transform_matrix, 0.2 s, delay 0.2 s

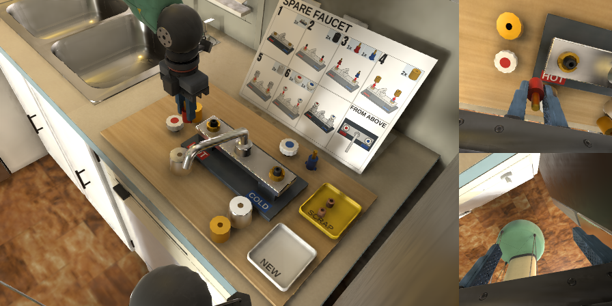R 467 -275 981, 0 0 -100, 0 -100 0, 110. L 694 153 1034, -1 0 -100, 22 -98 0, 22. Base. Camera 451 -398 1575, 37 54 -75, 85 -53 3
right matrix: 1.000 0.000 -0.002 0.467 0.000 -1.000 -0.001 -0.275 -0.002 0.001 -1.000 0.981; gripper: 0.110
left matrix: 0.975 0.221 -0.006 0.694 0.221 -0.975 -0.004 0.153 -0.007 0.003 -1.000 1.034; gripper: 0.022
base: 0.000 0.000 0.000

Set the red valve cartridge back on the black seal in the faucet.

right matrix: 1.000 0.000 -0.002 0.468 0.000 -1.000 -0.001 -0.276 -0.002 0.001 -1.000 0.981
left matrix: 0.977 0.214 -0.002 0.745 0.214 -0.977 -0.003 0.119 -0.003 0.002 -1.000 1.047; gripper: 0.012
